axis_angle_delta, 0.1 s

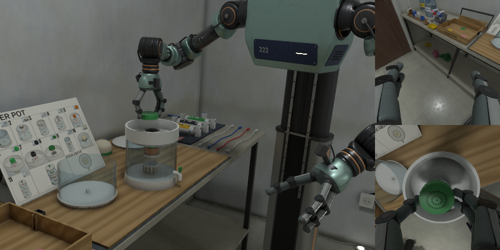R 365 -376 266, 0 0 -100, -100 8 0, 60, tips 0 -41 145, 12 37 146, -12 36 147. L 565 294 232, 71 -44 -55, -54 -84 -2, 126, tips 0 75 145, 12 -74 147, -12 -74 147. Base. Camera 1259 621 597, -72 -65 -27, -68 73 5

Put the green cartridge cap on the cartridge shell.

right position: -0.9 0.8 -0.9; rotation: 0.03 0.00 1.00 7.3; gripper: 4.5; thumb: 0.0 3.2 -0.8; index: 0.0 -2.6 -0.6; middle: 0.0 -2.7 -0.6
left position: 0.0 0.0 0.0; rotation: 0.98 -0.15 0.11 0.1
base: 0.0 0.0 0.0
